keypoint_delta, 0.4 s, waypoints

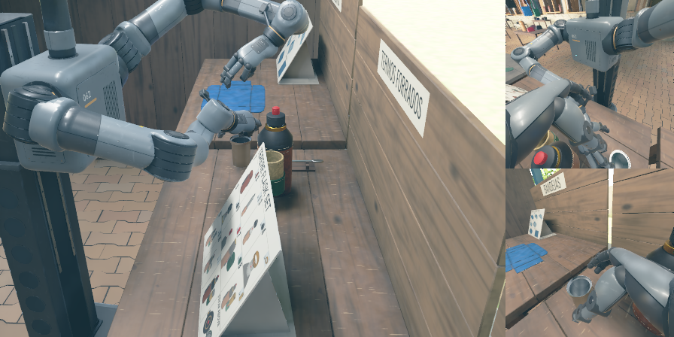R -56 606 1437, -22 72 66, 91 -9 40, 85, tips 16 -4 123, 28 97 125, 6 97 125, -13 41 66. L -43 419 1390, -34 86 39, 67 -7 74, 83, tips 17 3 124, 28 -96 125, 6 -97 125, -13 -40 66. Base. Camera 750, 0 46 89, 100 1 0

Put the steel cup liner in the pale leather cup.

R521513524507501502499501497t500500500i500500500m500500500r500499499 L501500501500500502495500495t500500500i500500500m500500500r500500500
